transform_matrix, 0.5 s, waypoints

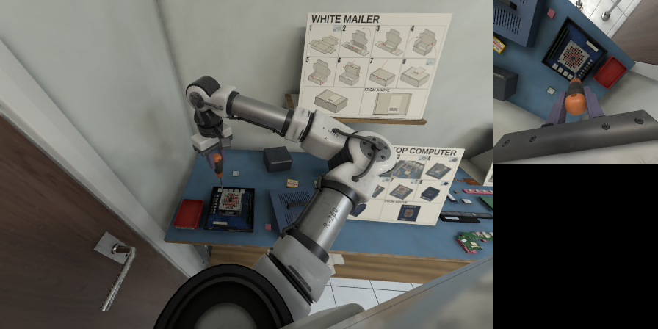R 650 -40 243, 1 -1 -100, -49 87 -1, 31. Base. Head -16 45. Camera 247 -23 622, 68 -20 -71, -28 -96 0
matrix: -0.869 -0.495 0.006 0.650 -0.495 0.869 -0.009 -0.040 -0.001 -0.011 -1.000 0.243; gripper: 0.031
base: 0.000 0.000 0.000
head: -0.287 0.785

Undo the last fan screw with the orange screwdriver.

matrix: -0.995 -0.102 -0.004 0.651 -0.102 0.995 -0.006 -0.039 0.004 -0.005 -1.000 0.249; gripper: 0.021
head: -0.285 0.785
